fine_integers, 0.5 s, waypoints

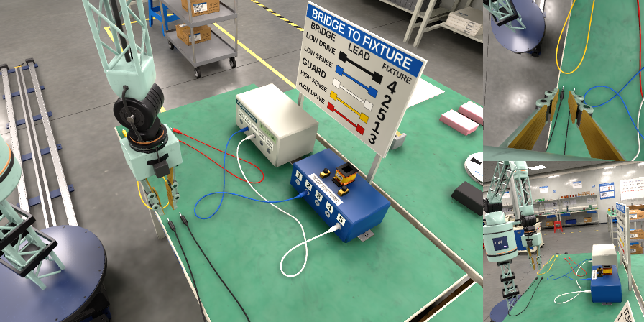R 602 205 91, 1 0 -100, 50 87 1, 27. Base. Camera 1057 -214 841, -32 63 -71, 89 46 1
60231,20468,9090,8109,30294,66,2750,0,0,0

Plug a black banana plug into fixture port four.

62555,18910,2479,8212,30315,37,2749,5,-5,4
